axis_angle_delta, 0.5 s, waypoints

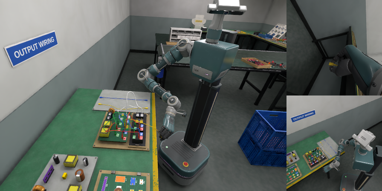R 439 57 731, 51 -18 -84, 51 85 12, 1, tips 15 34 124, 16 56 125, 6 44 74, -10 41 65, -21 39 59. Base. Camera 942 457 1425, -55 -64 -54, -78 62 5

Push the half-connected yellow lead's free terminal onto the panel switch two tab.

position: -0.2 -0.1 0.8; rotation: 0.11 0.12 -0.99 0.5; gripper: 0.0; thumb: 0.1 0.6 -0.1; index: 0.0 -0.4 -0.2; middle: 0.0 0.0 -0.6; ring: 0.0 0.0 -0.6; little: 0.1 0.0 -0.4
base: 0.0 0.0 0.0
